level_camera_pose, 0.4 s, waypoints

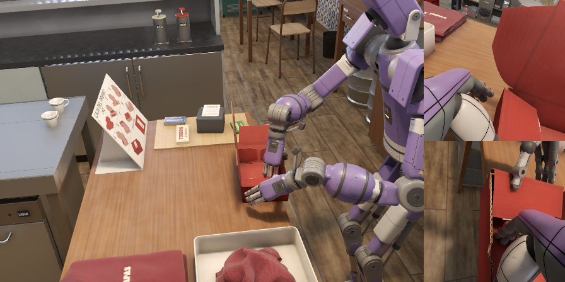R 202 904 1271, 20 92 33, -47 39 -79, 96, tips 16 -10 123, 21 105 124, 5 104 127, -13 107 121. L 123 876 1125, -22 67 71, 90 -14 41, 96, tips 18 12 122, 21 -106 124, 4 -106 125, -12 -107 122. Base. Camera 1764, -3 52 86, 100 6 0
R551726568520592533453539421096t500500500i500500500m500500500r500500500 L531719531478567571590486541096t500500500i500500500m500500500r500500500 B500500500

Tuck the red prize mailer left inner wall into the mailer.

R542727568522591536453542423096t499502499m495507499 L522721531476569569590490542096t483493499
